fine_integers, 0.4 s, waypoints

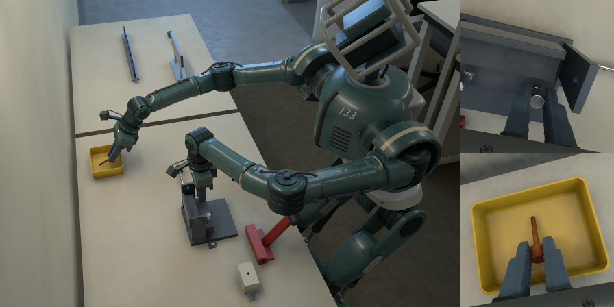R 699 -377 35, 54 -4 -84, -8 -100 -1, 15. L 483 -61 78, 1 0 -100, -8 -100 0, 15. Base. Camera 746 875 1077, -27 -71 -65, -94 34 1
69944,-37677,3456,29986,-1195,8779,1467,48338,-6139,7799,31384,-1199,95,1456,0,0,0

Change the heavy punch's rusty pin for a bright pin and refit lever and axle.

69955,-37676,3267,29988,-1182,8653,3570,48345,-6114,7680,31427,-1192,70,4356,6,-11,1
